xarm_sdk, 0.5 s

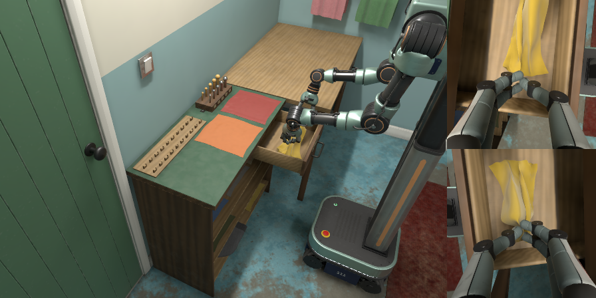R 445 -110 799, 10 33 -94, 99 -2 10, 0, tips 0 -7 144, 12 6 146, -12 6 146. L 443 96 797, 11 -40 -91, -99 -6 -10, 0, tips 0 5 143, 12 -5 146, -12 -5 146. Base. Camera 162 1356 1828, 34 -67 -66, -89 -46 1
right.set_servo_cartesian([445.1, -109.9, 798.6, 174.0, -19.6, 90.8])
right.set_gripper_position(0)
right.move_thumb(0.0, -7.3, 144.2)
right.move_index(11.5, 5.8, 145.7)
right.move_middle(-11.5, 6.5, 145.8)
left.set_servo_cartesian([442.7, 96.2, 796.8, -173.8, -23.7, -89.1])
left.set_gripper_position(0)
left.move_thumb(0.0, 5.2, 143.4)
left.move_index(11.5, -4.8, 146.1)
left.move_middle(-11.5, -4.7, 146.1)
base.move(0.0, 0.0, 0.0)

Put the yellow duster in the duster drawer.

right.set_servo_cartesian([445.1, -109.9, 798.8, 174.0, -19.6, 90.8])
right.set_gripper_position(2)
right.move_thumb(0.0, -2.4, 142.2)
right.move_index(11.5, 3.2, 144.3)
right.move_middle(-11.5, 2.5, 144.0)
left.set_servo_cartesian([440.7, 81.0, 775.8, -176.3, -25.0, -89.1])
left.move_thumb(0.0, 5.1, 143.7)
left.move_index(11.5, -4.5, 145.5)
left.move_middle(-11.5, -4.4, 145.8)
base.move(0.1, 0.2, 0.0)
